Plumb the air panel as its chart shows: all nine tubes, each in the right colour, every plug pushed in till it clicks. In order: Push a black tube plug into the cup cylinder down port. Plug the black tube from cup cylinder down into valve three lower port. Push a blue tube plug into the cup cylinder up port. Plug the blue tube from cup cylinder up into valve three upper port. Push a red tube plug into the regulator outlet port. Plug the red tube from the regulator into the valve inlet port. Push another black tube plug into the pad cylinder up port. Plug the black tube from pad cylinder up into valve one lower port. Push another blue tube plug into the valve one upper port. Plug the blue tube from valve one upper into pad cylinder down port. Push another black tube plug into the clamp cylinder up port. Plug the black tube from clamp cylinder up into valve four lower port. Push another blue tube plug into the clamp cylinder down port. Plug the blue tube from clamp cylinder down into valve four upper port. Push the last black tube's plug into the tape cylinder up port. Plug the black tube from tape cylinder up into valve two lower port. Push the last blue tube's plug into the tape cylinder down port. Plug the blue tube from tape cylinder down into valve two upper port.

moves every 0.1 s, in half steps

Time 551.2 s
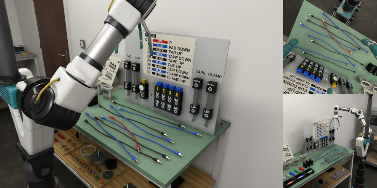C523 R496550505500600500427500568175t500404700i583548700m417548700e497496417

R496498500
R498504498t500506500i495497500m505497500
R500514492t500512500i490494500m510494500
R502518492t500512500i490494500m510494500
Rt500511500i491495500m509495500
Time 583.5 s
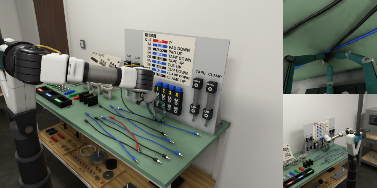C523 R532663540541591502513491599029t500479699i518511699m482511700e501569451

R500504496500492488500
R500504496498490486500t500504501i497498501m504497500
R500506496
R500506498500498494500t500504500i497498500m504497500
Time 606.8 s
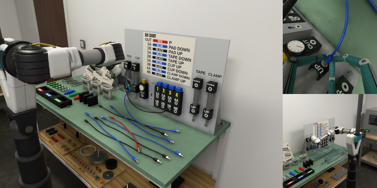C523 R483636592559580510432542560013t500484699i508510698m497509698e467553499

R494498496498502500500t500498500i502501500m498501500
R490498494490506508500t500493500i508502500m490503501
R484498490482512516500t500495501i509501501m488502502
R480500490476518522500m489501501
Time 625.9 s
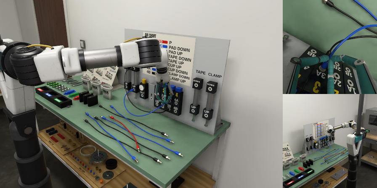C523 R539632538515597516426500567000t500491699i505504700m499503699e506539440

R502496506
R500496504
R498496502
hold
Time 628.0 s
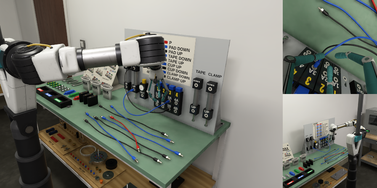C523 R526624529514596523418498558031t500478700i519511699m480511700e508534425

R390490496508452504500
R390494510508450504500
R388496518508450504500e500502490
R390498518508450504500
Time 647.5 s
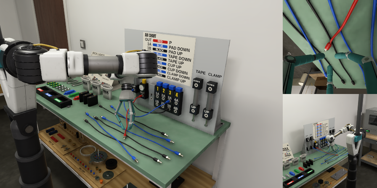C523 R485652496504587451599491493030t500479699i518510699m481511699e504553449

R484562494520496498500
R490550498t500502500i498499500m502499500
R496532500t500505500i496498500m504498500
R496516500m504498500
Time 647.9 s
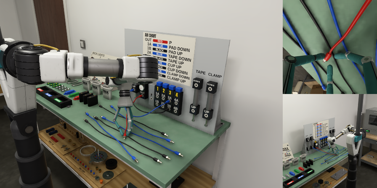C523 R483663496506591460599491494025t500481699i516510699m483510699e505557446

R498506500t500505500i496498500m504498500
R496504500t500505500i497498500m504498500
Rt500505500i497498500m504498500
Rt500501500i501500501m500499500
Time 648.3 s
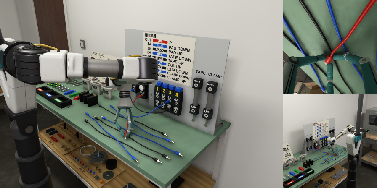C523 R483664496506592460599491494017t500486700i512508699m488508700e505557446

Rt500510496i489493496m511492495
Rt500520492i478486490m523486489
Rt500526489i470481485m530482485
hold
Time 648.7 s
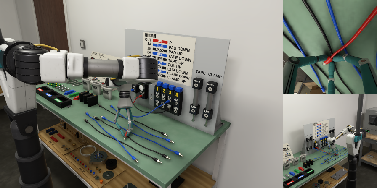C523 R483664496506592460599491494009t500487699i508508698m496508697e505557446

R498492498
R498482498
R498470498
R498460500
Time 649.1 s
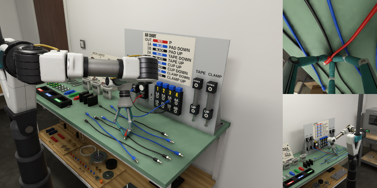C523 R483662496506592460599491494009t500488699i508508698m497508697e505556446

R496452500
R496448502
R496458500
hold
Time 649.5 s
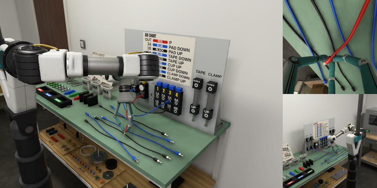C523 R483655496506592461599491494009t500488699i508508698m497508697e506553444

hold
hold
hold
R498480506498490500500
R498464512498476500500
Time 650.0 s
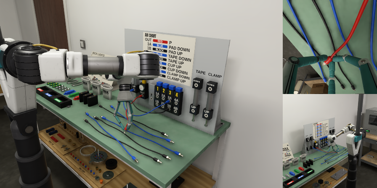C523 R483653496506592460599491495009t500488699i508508698m497508697e506552444

R500456522498462500500e496474518
R502462528498456500500e494470524
R506470534496452500500e492476528
R507476536496450500500
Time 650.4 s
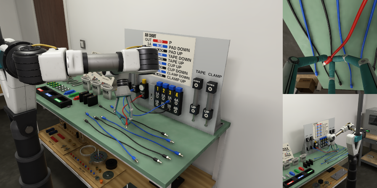C523 R484647500515591462598491518009t500488699i508508698m497508697e505547448

R507478538496450500500
R507480538498450500500
R509480538498450500500
R509482536498448500500
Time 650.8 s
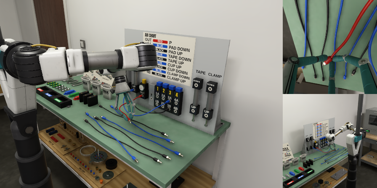C523 R487644507525591466589492545009t500488699i508508698m497508697e503546453

R509482536498448500500
R509484536498450500500e494484514
R509484538496450500500
R509484538496450500500
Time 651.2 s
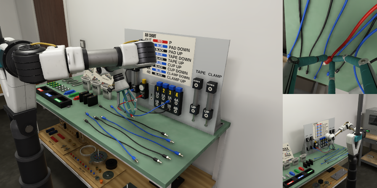C523 R489642512533590472574493567009t500488699i508508698m497508697e502543456

R509488536498450500500
R509486536498450500500
R511484536498450500500
R511482536498448498500
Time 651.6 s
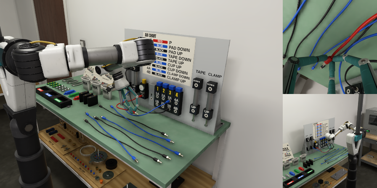C523 R491640519540590481552495585009t500488699i508508698m497508697e502541457

R511482536498448498500
R511484536500450498500
R511484536500450498500e502482488
R511484536500450498500
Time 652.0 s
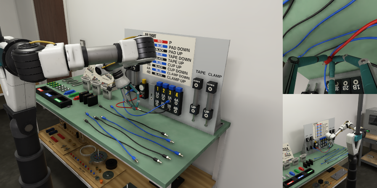C523 R494637527545589494521496598009t500488699i508508698m497508697e502539455

R510484534498450496500
R510482534498450496500
R510484534498450496500
R513486536500450498500
